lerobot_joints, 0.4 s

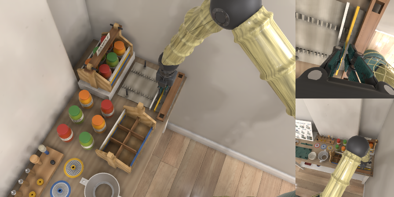R joints 122 14 -12 104 10 -17 59, 669 -433 839, -1 0 -100, -100 -5 1, 11. Torso joints 741. Camera 497 171 2003, 17 -40 -90, -89 -46 4
{"j1.pos": 121.6, "j2.pos": 14.3, "j3.pos": -12.0, "j4.pos": 104.3, "j5.pos": 9.9, "j6.pos": -17.0, "j7.pos": 59.4, "grip.pos": 10, "t1.pos": 740.7}

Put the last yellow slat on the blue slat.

{"j1.pos": 121.1, "j2.pos": 14.4, "j3.pos": -11.8, "j4.pos": 104.2, "j5.pos": 10.0, "j6.pos": -16.3, "j7.pos": 59.3, "grip.pos": 10, "t1.pos": 740.7}
